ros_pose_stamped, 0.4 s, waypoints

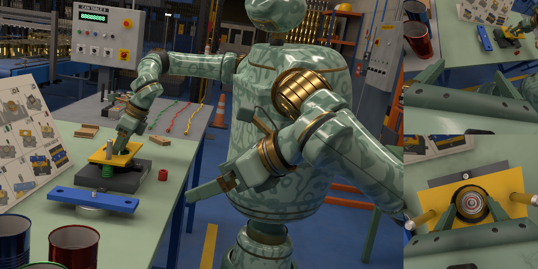R 474 -77 84, 32 -10 -94, -26 -96 1, 67. L 310 462 215, 59 -55 -59, -60 -79 14, 110. Base. Camera 466 1118 470, -19 -95 -25, -98 16 13
right_pose: {position: {x: 0.4740, y: -0.0771, z: 0.0836}, orientation: {x: 0.977, y: -0.130, z: 0.167, w: 0.028}}
right_gripper: {position: 0.0675}
left_pose: {position: {x: 0.3098, y: 0.4617, z: 0.2149}, orientation: {x: 0.855, y: -0.256, z: 0.404, w: 0.202}}
left_gripper: {position: 0.1100}
base: {forward: 0.0000, left: 0.0000, turn_left: 0.000}

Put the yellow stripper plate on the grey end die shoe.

right_pose: {position: {x: 0.4742, y: -0.0771, z: 0.0809}, orientation: {x: 0.977, y: -0.130, z: 0.169, w: 0.028}}
right_gripper: {position: 0.0897}
left_pose: {position: {x: 0.3093, y: 0.4617, z: 0.2151}, orientation: {x: 0.855, y: -0.256, z: 0.404, w: 0.202}}
base: {forward: 0.0001, left: 0.0001, turn_left: 0.000}
